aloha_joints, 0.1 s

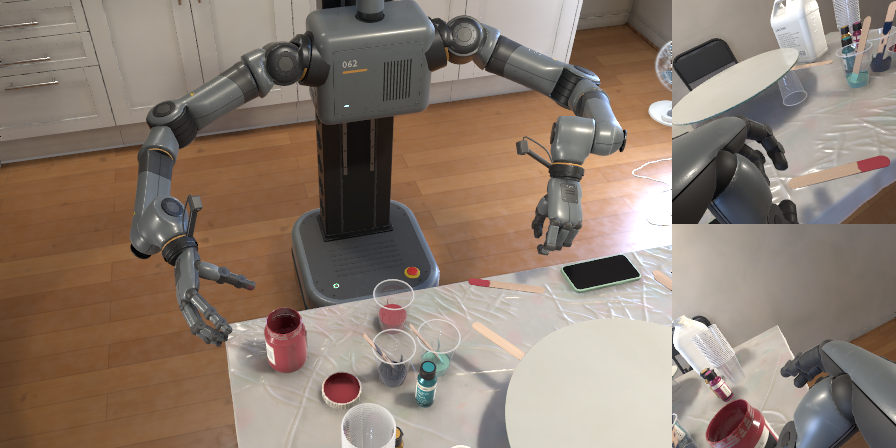R joints 27 74 -26 70 -49 30 -166, 702 -408 113, 44 77 -45, 87 -50 0, 96, tips 17 -10 123, 29 103 125, 6 103 125, -18 103 121. L joints 44 63 -27 89 -106 62 -159, 645 196 75, 4 -26 -96, -99 14 -8, 17, tips 17 -23 107, 26 -70 109, 6 -44 75, -13 -40 67. Torso joints 425. Camera 1516 -386 1018, -73 14 -67, 21 98 -2
[0.775, 1.096, -0.476, 1.559, -1.856, 1.081, -2.768, 0.18, 0.017, -0.023, 0.107, 0.026, -0.070, 0.109, 0.006, -0.044, 0.075, -0.013, -0.040, 0.067, 0.470, 1.293, -0.451, 1.213, -0.855, 0.527, -2.893, 1.00, 0.017, -0.010, 0.123, 0.029, 0.103, 0.125, 0.006, 0.103, 0.125, -0.018, 0.103, 0.121, 0.425]

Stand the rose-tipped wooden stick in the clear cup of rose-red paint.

[0.886, 1.025, -0.566, 1.457, -1.905, 1.141, -2.889, 0.18, 0.017, -0.023, 0.108, 0.026, -0.069, 0.109, 0.006, -0.044, 0.075, -0.013, -0.040, 0.067, 0.470, 1.292, -0.450, 1.213, -0.854, 0.528, -2.894, 1.00, 0.017, -0.010, 0.123, 0.028, 0.103, 0.125, 0.006, 0.103, 0.125, -0.018, 0.102, 0.121, 0.425]
